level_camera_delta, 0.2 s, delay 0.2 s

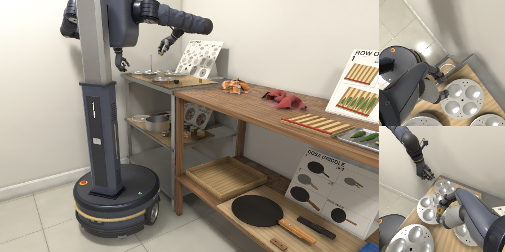R -192 134 1950, -33 90 -28, -64 1 77, 13, tips 15 32 124, 23 60 125, 6 60 125, -10 43 56, -22 42 51. L -468 253 2064, 58 61 54, 60 -77 22, 23, tips 15 -28 124, 24 -66 126, 7 -66 125, -10 -40 66, -21 -40 60. Base. Camera 1168, 1 33 95, 100 -2 0

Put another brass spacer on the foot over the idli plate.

R451477542501518500487t501510497i499495498m500497499r500500500l501499500 L500500500500500500501t500500500r500500500l500500499 B500500500
